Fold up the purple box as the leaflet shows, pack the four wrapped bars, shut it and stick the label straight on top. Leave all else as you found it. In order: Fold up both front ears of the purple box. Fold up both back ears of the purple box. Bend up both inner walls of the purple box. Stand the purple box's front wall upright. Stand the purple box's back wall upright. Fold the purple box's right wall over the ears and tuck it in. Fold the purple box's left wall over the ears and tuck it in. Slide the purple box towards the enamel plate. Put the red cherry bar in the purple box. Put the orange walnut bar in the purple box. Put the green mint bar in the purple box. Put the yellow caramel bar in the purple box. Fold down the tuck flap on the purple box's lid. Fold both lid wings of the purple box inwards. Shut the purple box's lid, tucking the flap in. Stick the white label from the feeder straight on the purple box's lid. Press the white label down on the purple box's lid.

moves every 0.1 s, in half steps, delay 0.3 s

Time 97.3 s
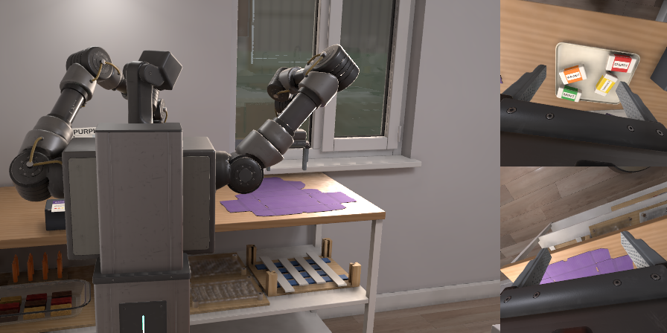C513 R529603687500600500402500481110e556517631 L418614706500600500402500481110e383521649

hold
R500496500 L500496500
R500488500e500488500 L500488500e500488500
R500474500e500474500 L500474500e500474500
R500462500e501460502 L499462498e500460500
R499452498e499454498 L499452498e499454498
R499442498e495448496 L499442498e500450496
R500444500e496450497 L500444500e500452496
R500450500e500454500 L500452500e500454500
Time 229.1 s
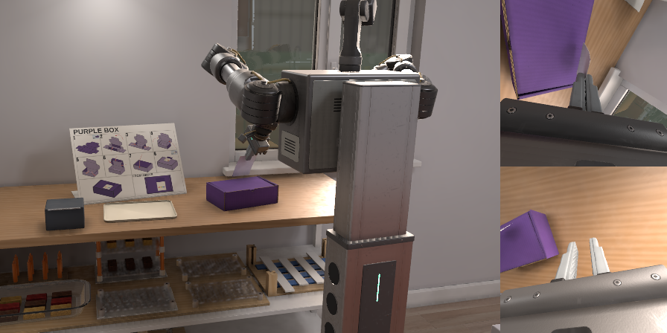C513 R559610781469589533590517540020e636525770 L497614765469579553460439568000e472521716

L516540471
L512544475
L509544484e516530509
L506540490
L503532494
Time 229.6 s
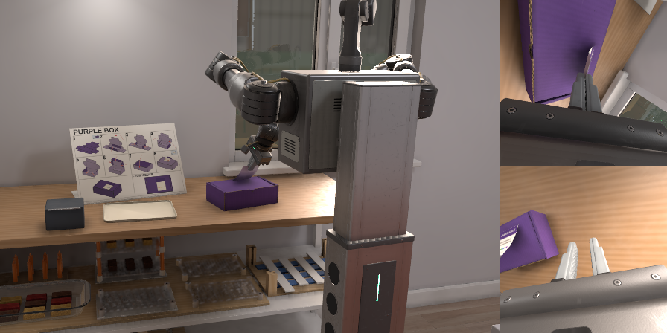C513 R559610781469589533590517540020e636525770 L500622760469579553460438568000e476527718

L502524495500500500515
L501514497
L501504497
L503490494
L507480487500500500513
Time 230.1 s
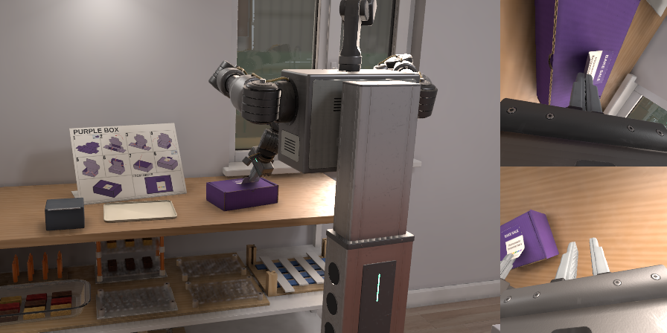C513 R559610781469589533590517540020e636525770 L501631757469579553460438568000e479534720

L511468483e522462502
L509464484496500497500e510454497
L495480507482502480500e434468475
L476504536466504462500e363496449
L461516558458508448500e349512436
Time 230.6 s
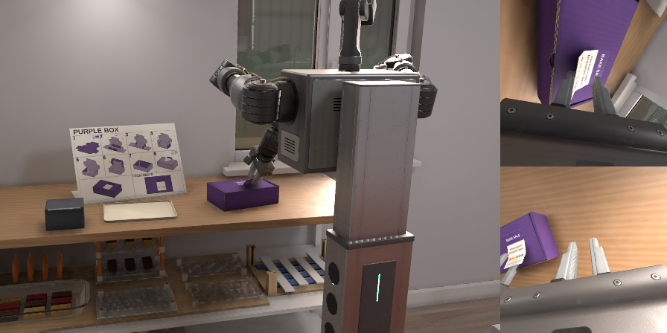C513 R559610781469589533590517540020e636525770 L502629755469579553460439568028e480532720

L460522560458510443500
L469530556458510443500
L481542544461508449500
L492542527475506466500
L497538511
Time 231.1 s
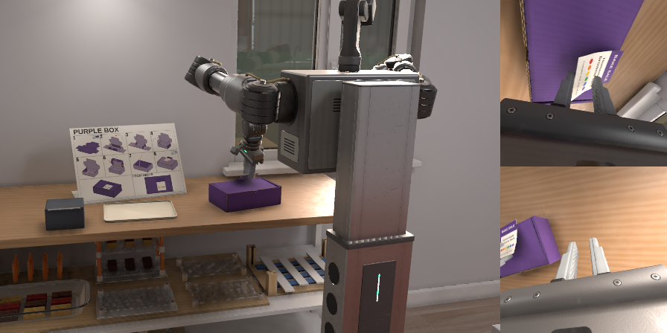C513 R559610781469589533590516540020e636525770 L497629762497595531449472581028e457530710

L498522501
L498514496
L499500494
L504486486
L519486464499500498500
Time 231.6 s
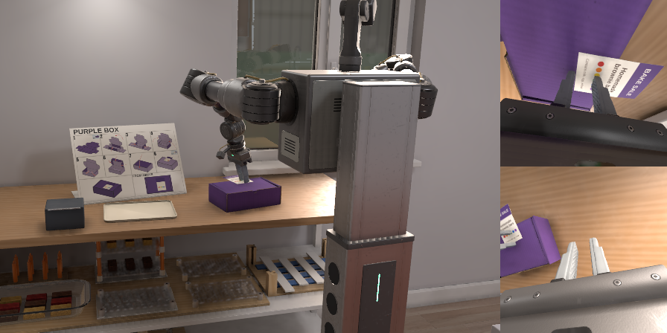C513 R559610781469589533590517540020e636525770 L495636769522597513450500586028e455540710

L529492445
L524512453e485504490
L511524478e497510499
L504524498
L502508504
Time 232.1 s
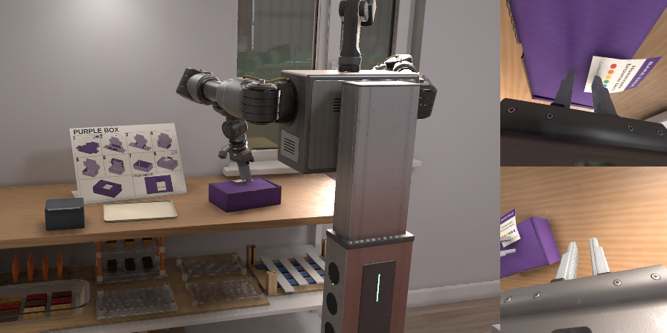C513 R559610781469589533590517540020e636525770 L498634763523596513450500586028e452539707

L501488502
L497462499
L482430484
L467412464
L455402451e449428448
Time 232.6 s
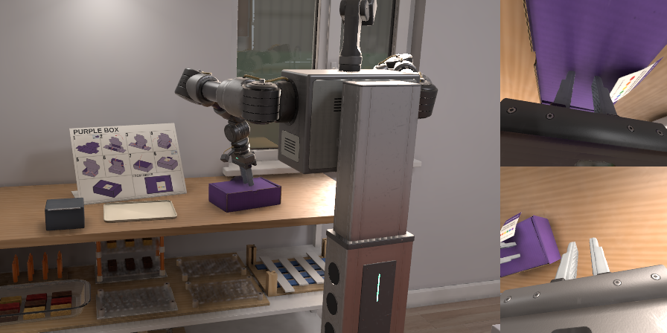C513 R559610781469589533590517540020e636525770 L499636760522597513450500586028e451539707

L456410453
L472442470
hold
hold
hold
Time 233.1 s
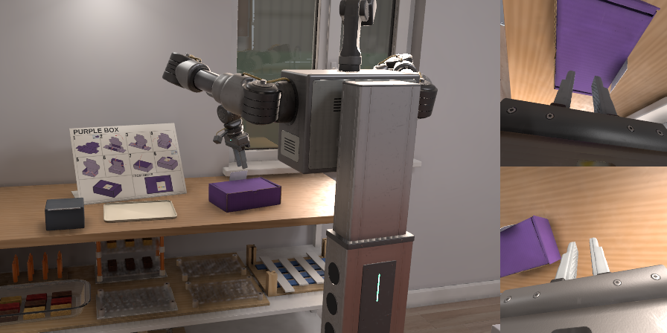C513 R559610781469589533590517540020e636525770 L492616752523596514450500586028e442525697

hold
hold
L499500498
L496500497
hold
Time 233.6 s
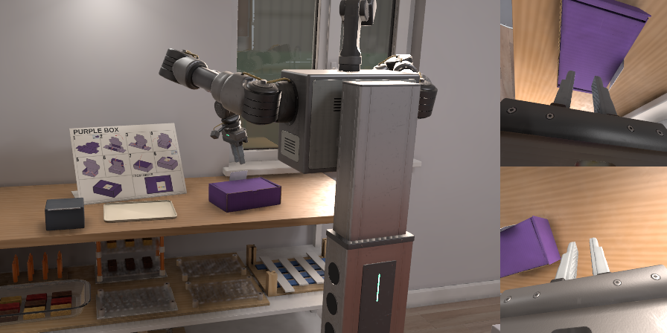C513 R559610781469589533590517540020e636525770 L491613751523596513450500586028e440523695

hold
hold
L503508539504498516496
L505518581509496534500
L509530604512496543500
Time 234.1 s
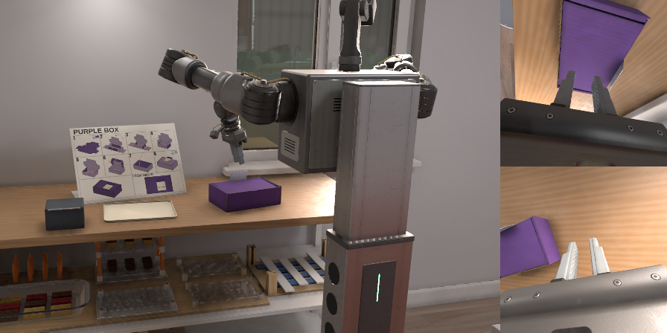C513 R559610781469589533590517540020e636525770 L490613750523596513450500586028e440523695

L508538598512496543500e621506580
L500550571510498535500e597524561
L492558543507498526500e568534541
L486556521
L490548515503500505500
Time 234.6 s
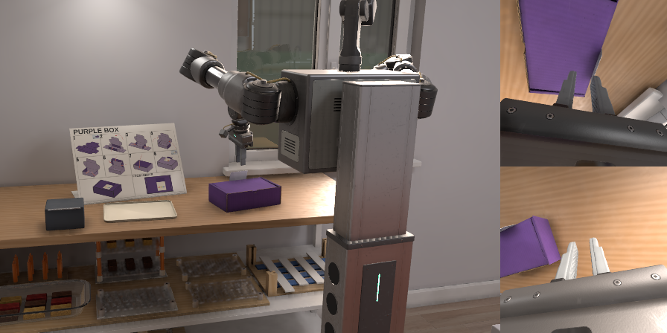C513 R559610781469589533590517540020e636525770 L491619767499598519450483585024e458523709

L495530507
L499514503501500502476
L501502502502500499500
hold
hold
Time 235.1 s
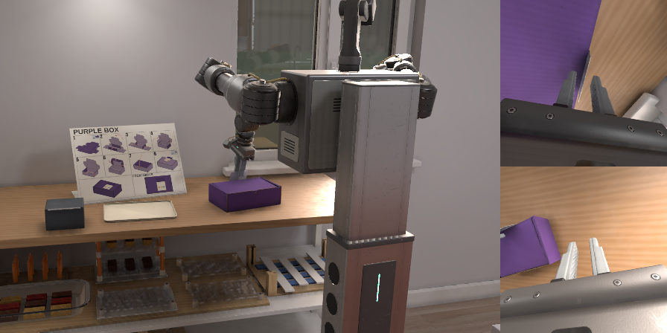C513 R559610781469589533590517540020e636525770 L489631774487597522452475584024e468531716

L499498498
L501492497
L503482496
L508450489
L510420481
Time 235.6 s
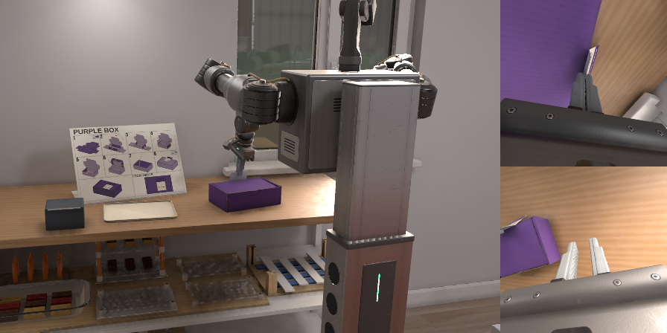C513 R559610781469589533590517540020e636525770 L489631774488597523452474584000e467532716

L513400474
L515400474e496424480
L514420476505500504500
L515446478514500508500
L522484477525500516500
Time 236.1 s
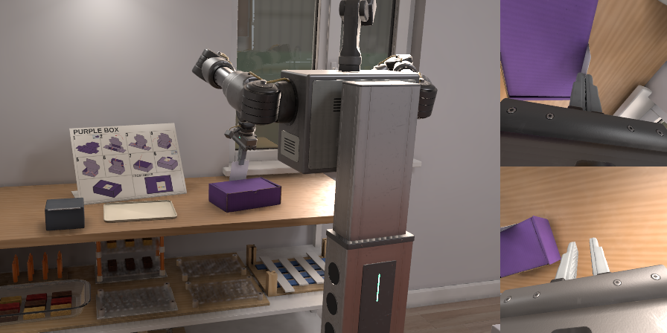C513 R559610781469589533590517540020e636525770 L491617771488597523452474584000e465522713

L526510477534500520500
L529526473540500524500
L527524474539500522500
L519514485528500514500
L509506495
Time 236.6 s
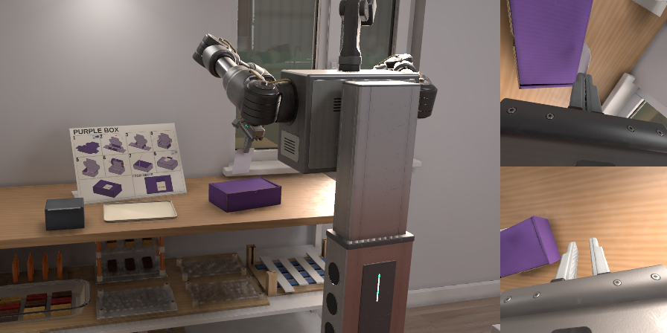C513 R559610781469589533590517540020e636525770 L495606765478590537455457578000e467512711

hold
hold
L497500499
L500508500
L502526499e506516506
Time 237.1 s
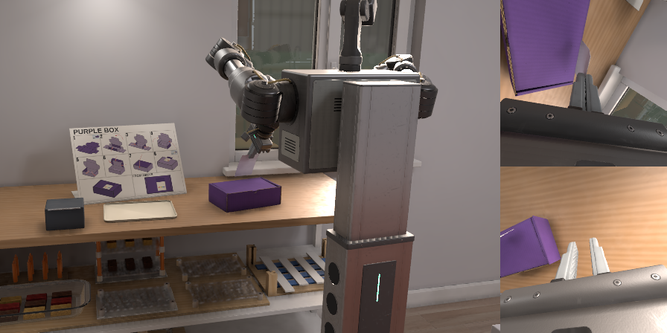C513 R559610781469589533590517540020e636525770 L499610762469579554460438568000e476515716

L503538494
L506534485
L511530478
L516534471
L518540470
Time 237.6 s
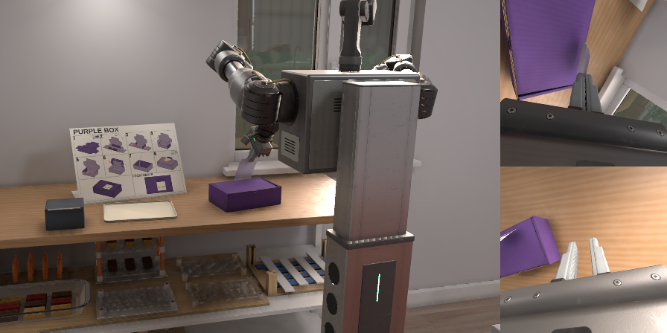C513 R559610781469589533590517540020e636525770 L500614761469579553460438568000e477518717

L515544474
L512544480
L508544485
L504538491
L502532495e510526506
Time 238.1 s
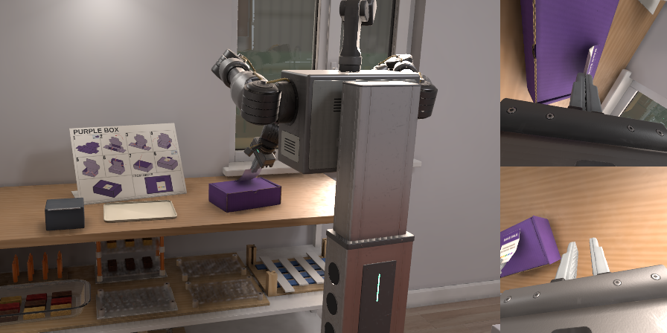C513 R559610781469589533590517540020e636525770 L503623755469579554460438568000e481526720

L501522497e506516503
L500512500e503506501
L500504500
hold
hold
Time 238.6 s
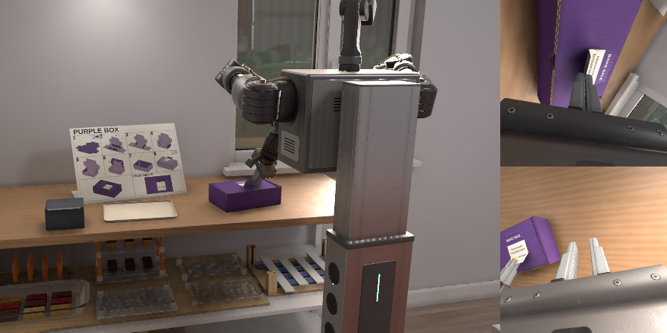C513 R559610781469589533590517540020e636525770 L504632753469579554460438568000e484533721

hold
hold
hold
hold
L501500502
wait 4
L500498500500500500518
hold
hold
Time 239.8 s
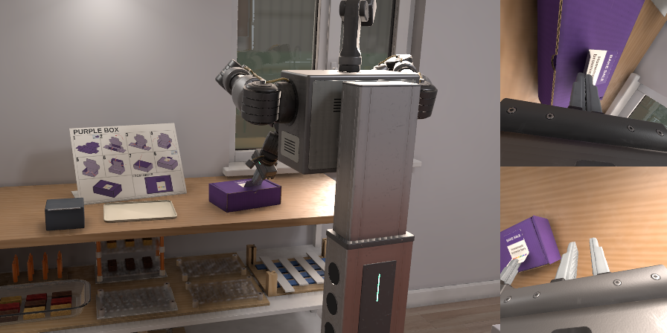C513 R559610781469589533590517540020e636525770 L504632753469579553460438568000e484533721

hold
hold
hold
hold
hold
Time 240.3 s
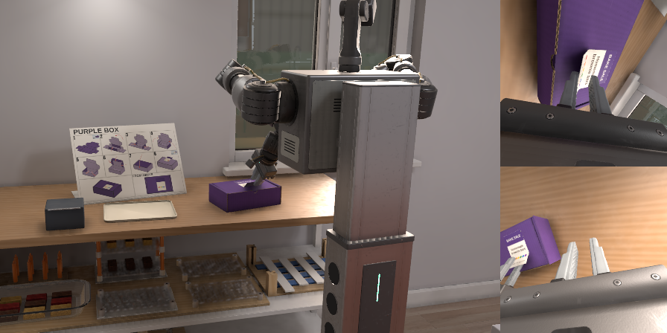C513 R559610781469589533590517540020e636525770 L504632753469579553460438568018e484533721

L503502494
L507502487
L512502480
L513498474500500500510
L517492473e537482505
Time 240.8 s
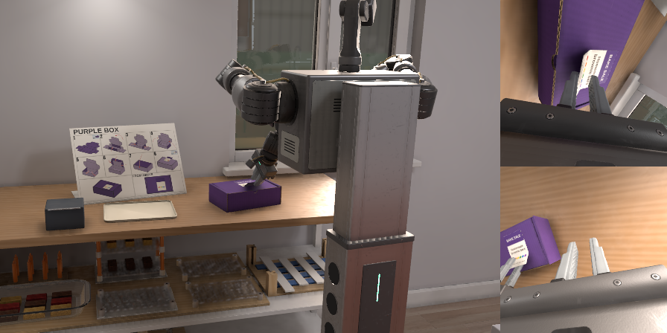C513 R559610781469589533590517540020e636525770 L505632753469579553460438568018e485533722

L513484474e540464503
L508486485e530472502
Le516486500
hold
hold
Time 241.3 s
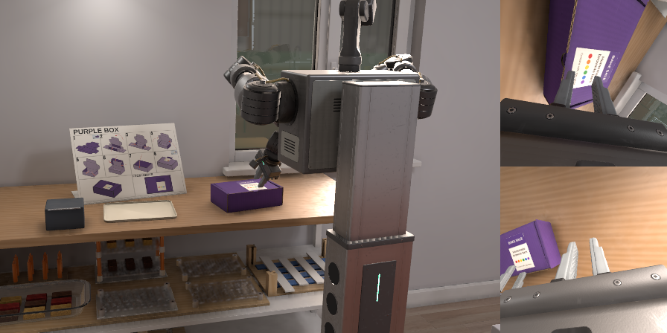C513 R559610781469589533590517540020e636525770 L508631747469579553460438568028e491530723

hold
L502498499
hold
hold
hold
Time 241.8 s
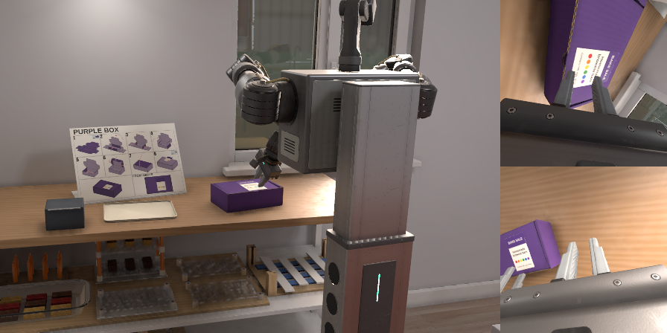C513 R559610781469589533590517540020e636525770 L508630747469579553460438568028e493529723

L486504521482504483500
L474504544467508464500
L461498562459512449500
L464500563460514447500
L472512558460514447500
L482528551463514449500
